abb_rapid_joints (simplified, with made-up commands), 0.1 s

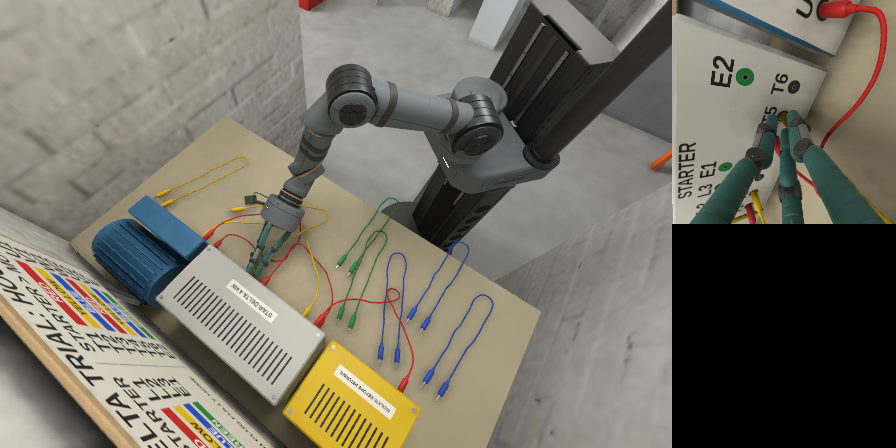R joints -51 61 65 99 -46 -60 -118, 715 228 63, 64 59 -50, 40 -81 -43, 16. Torso joints 819. Base. Camera 586 518 831, -13 -43 -90, -97 25 3
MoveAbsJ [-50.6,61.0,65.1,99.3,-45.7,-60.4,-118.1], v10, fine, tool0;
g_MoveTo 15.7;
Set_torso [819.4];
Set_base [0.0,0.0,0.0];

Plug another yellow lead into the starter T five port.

MoveAbsJ [-50.7,61.3,65.1,99.6,-45.6,-61.1,-118.3], v20, fine, tool0;
g_MoveTo 0.0;
Set_base [-0.2,-0.1,0.0];
